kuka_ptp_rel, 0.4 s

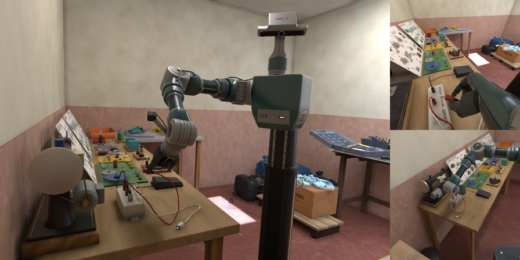R joints 96 20 -125 79 -88 108 39, 542 -221 968, 29 -53 -80, -88 -48 -1, 2, tips 15 36 124, 16 60 125, 7 44 66, -10 42 59, -22 41 53. Torso joints 753. Base. Camera 1064 392 1203, -77 -63 -12, -64 77 4

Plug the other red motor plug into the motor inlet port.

PTP_REL {A1 1.27, A2 -2.19, A3 -3.66, A4 2.13, A5 -14.55, A6 -9.82, A7 -16.68}
GRIP(0.0)
SET_thumb({thumb_x 0.2, thumb_y 4.6, thumb_z -1.1})
SET_index({index_x 1.1, index_y -4.8, index_z -2.0})
SET_middle({middle_x 0.1, middle_y 0.9, middle_z -3.0})
SET_ring({ring_x 0.1, ring_y 0.7, ring_z -1.8})
SET_little({little_x -0.1, little_y 0.0, little_z -1.2})
